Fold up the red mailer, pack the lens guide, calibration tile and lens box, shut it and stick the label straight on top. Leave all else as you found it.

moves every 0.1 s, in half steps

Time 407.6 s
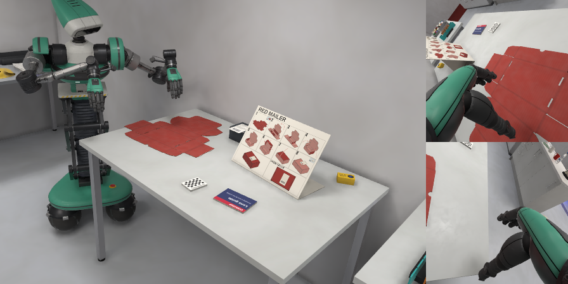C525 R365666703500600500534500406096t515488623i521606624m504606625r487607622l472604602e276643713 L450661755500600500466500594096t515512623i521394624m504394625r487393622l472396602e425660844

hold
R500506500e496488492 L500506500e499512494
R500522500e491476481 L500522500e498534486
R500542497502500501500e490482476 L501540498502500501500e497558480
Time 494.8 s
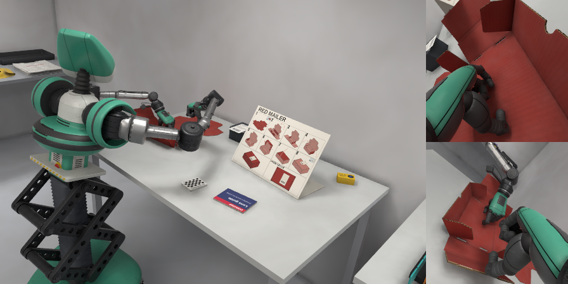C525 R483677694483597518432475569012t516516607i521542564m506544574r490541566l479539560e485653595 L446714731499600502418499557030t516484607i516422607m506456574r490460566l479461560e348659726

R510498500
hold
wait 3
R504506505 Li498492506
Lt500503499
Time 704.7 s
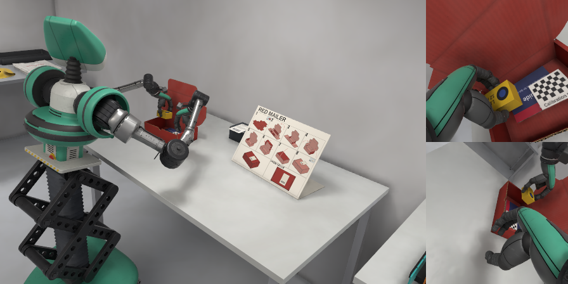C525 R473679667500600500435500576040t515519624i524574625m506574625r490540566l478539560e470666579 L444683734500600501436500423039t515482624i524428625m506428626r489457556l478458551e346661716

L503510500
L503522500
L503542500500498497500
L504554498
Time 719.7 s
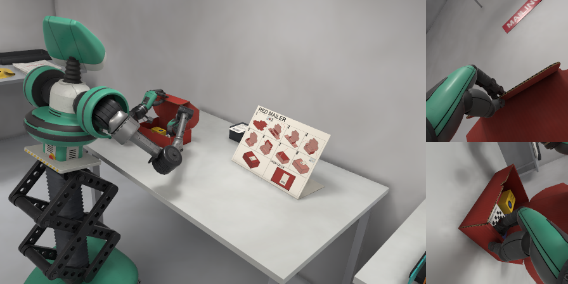C525 R465700692524592530423500564003t517537624i526555626m509556624r490543556l478542550e462676586 L445658723563517576490599487000t516460624i526447626m506446624r490457556l478458551e332671714

L504524505503500500500
hold
hold
L503502502500500500500
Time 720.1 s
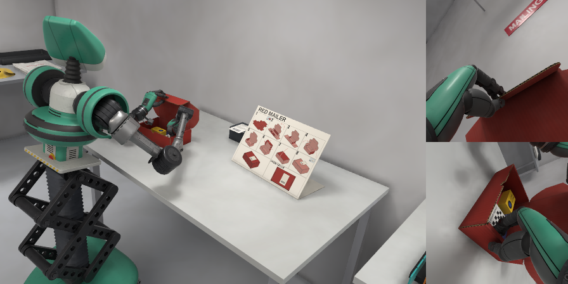C525 R465700692524592530423500564003t517537624i526555626m509556624r490543556l478542550e462677586 L445658723563514576492599489000t516459624i526447626m506447624r490457556l478458551e332671714

hold
hold
Li492521489m499515492
Rt507538480 L502500501500500500500
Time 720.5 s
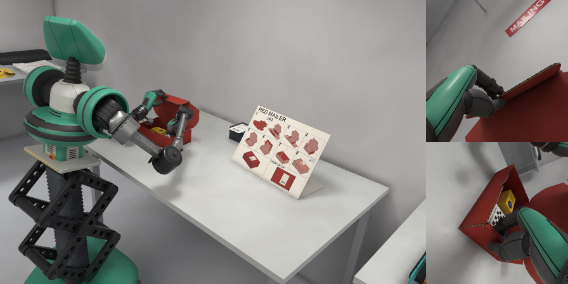C525 R465700692524592530423500563003t517537624i526555626m509556624r490543556l478542550e462677586 L445657722564513576493599489000t515460624i525448626m505448624r490457556l478458551e332671714

hold
hold
hold
L502500501500500500500
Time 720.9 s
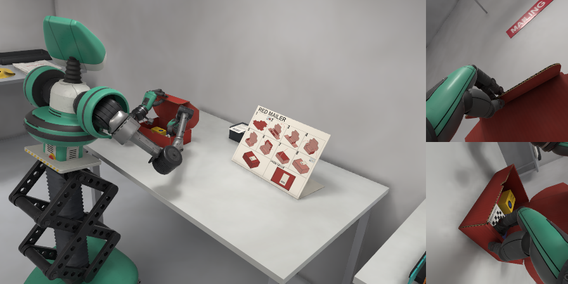C525 R465700692524592530423500563003t517537624i526555626m509556624r490543556l478542550e462676586 L445656722564512576494599490000t514461624i525449626m503448624r490457556l478458551e332671714

hold
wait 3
R500504500t504522491i496488495m497490495 Lt502479491i496511495m501508496
R500500500t500502500i500499500m500499500 Lt500498500i500501500m500501500
Rt500499500i500501500m500501500 Lt500501500i500499500m500499500
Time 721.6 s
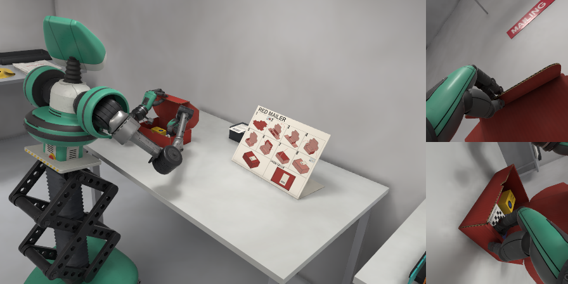C525 R465700692524592530423500563005t517536625i526556626m509556625r490543556l478542550e462676586 L445656722564511576494599490000t514461625i525448626m503448624r490457556l478458551e332671714

R500500500t500499500i500502500m501501500 Lt500501500i500499500m500499500
Rt500499499m500502499 Lt500502499i500499499m500499499
R500500500t500498499i500502499m500502499 Lt500503499i500499499m500498499
Rt500493499i500509499m500508500r500499502l500499501 Lt500507500i501491499m500492500r500501502l500501501
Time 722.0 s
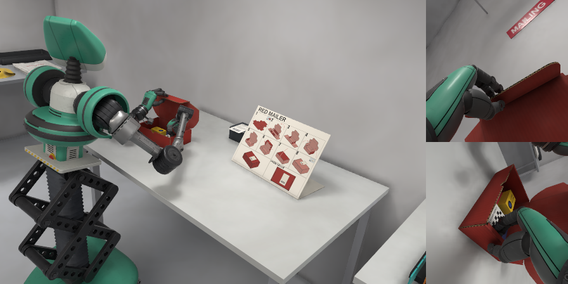C525 R465700692524592529423500563010t517534624i526558626m510559624r490543556l478542550e462676586 L445656722564511576494599490004t514463624i525445626m503444624r490457556l478458551e332671714

Rt499489500i499513499m499513501r500498506l501498505 Lt501512500i500483499m500484500r500502506l501502505
Rt499487500i499515500m498515501r500499504l500499504 Lt501515500i497477498m502479500r500501504l500501504
Rt499491500i498509500m498509500r500497504l500500504 L500502500i496481497m503480499r500503504l501502504
Rm498504500r500498504l500499504 Li497491499m504485499r500502504l501502503
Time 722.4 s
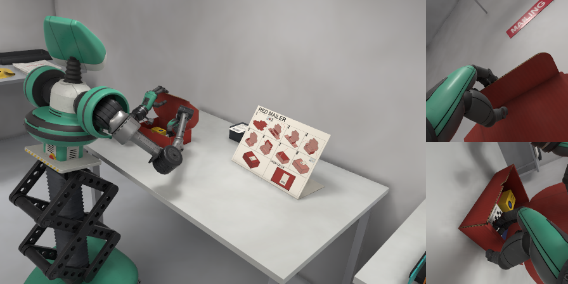C525 R465700692524592529423500563038t516521624i525574625m508574625r490541561l478540555e462676586 L445656722564512576494599490042t515478624i523421624m505421624r490459561l478460555e332671714

Rl501499504 Li500502501m503496500l501501503
Rl501499503 L501516506498498503500i501507502m501506501
R500500500499500502500r500500502 L503546512494496508500i501507501m499510501r500500502l500500501
L503552510494496508500i501507501l500500501
